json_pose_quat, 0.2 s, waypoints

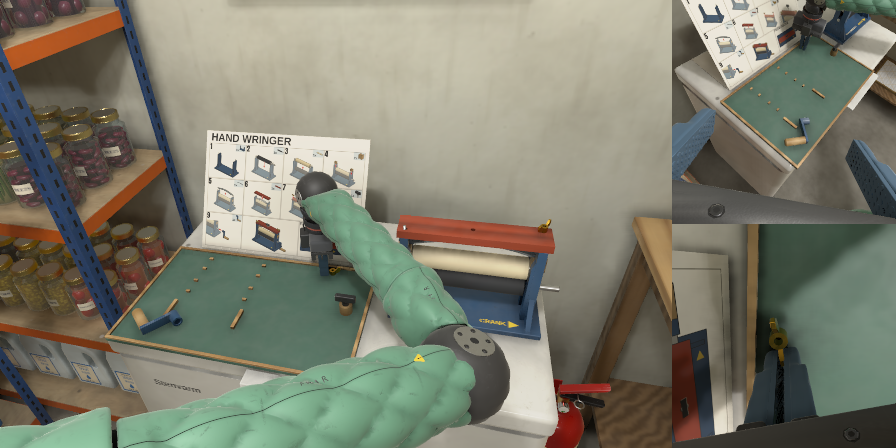R 753 -585 25, 0 0 -100, -100 5 0, 3. L 693 -11 382, 18 -79 -59, -98 -19 -4, 110. Base. Camera -76 -567 735, 82 -5 -58, -10 -99 -6
{"right": {"position": [0.753, -0.585, 0.025], "rotation": [0.001, 0.688, -0.726, 0.000], "gripper": 0.003}, "left": {"position": [0.693, -0.011, 0.382], "rotation": [0.272, 0.683, -0.575, 0.360], "gripper": 0.110}, "base": [0.000, 0.000, 0.000]}

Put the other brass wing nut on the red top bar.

{"right": {"position": [0.753, -0.585, 0.034], "rotation": [0.001, 0.684, -0.729, 0.001], "gripper": 0.000}, "left": {"position": [0.694, -0.011, 0.382], "rotation": [0.272, 0.682, -0.575, 0.360]}}
